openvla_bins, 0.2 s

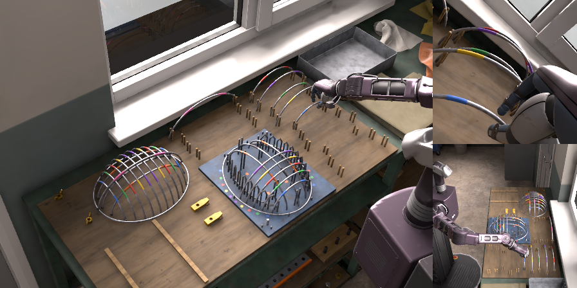R 321 -133 1765, -14 55 83, -51 -76 41, 6, tips 12 26 105, 13 52 105, 5 37 62, -8 34 56, -18 32 50. Base. Camera 1269, 3 -68 -73

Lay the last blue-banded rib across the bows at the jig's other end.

128 128 128 128 128 128 0 128 133 127 128 124 128 128 128 128 128 128 128 128 128 128 128 128 128
